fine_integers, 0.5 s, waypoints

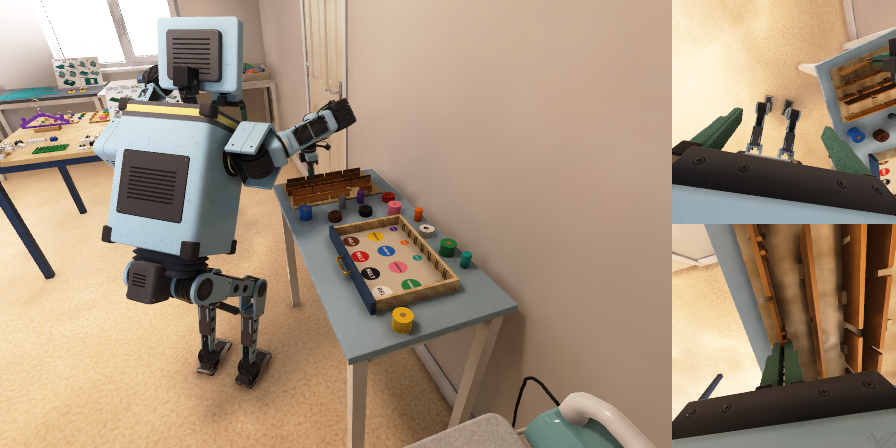R 518 -252 35, 0 -1 -100, -80 -60 0, 4. L 366 16 303, 0 0 -100, 0 -100 0, 110. Base. Camera -846 -826 720, 80 27 -54, 31 -95 -2
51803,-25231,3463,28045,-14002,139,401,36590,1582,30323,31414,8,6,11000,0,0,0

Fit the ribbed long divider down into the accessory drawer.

51587,-25539,8869,28161,-13906,238,0,36605,1599,30342,31417,6,7,11000,-2,10,-1
